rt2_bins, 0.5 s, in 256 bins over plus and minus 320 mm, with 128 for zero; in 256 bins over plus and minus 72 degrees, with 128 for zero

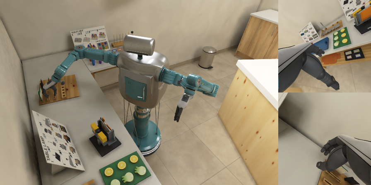R 529 -530 172, 6 -4 -100, 79 -61 7, 33, tips 15 23 124, 24 71 126, 7 71 125. L 310 420 302, 0 0 -100, -100 0 0, 96, tips 15 12 123, 21 -106 124, 4 -106 125. Base. Camera 1105 562 1129, -66 -36 -66, -50 87 3

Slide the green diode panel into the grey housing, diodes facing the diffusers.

0 126 80 122 127 128 123 165 128 128 128 128 128 128 128 128 128 128 128 128 128 128 128 0 128 128 128 128 128 128 128 128 128 128 128 128
